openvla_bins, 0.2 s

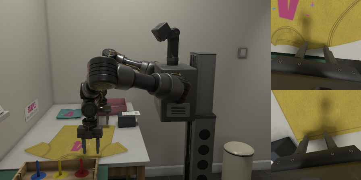R -207 206 1432, 1 98 21, -100 1 0, 50. L -206 285 1062, 0 98 21, 100 0 0, 50. Base. Camera 534, 0 -98 -21

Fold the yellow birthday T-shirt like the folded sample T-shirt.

128 129 128 128 128 128 116 128 129 128 128 128 128 116 128 128 128
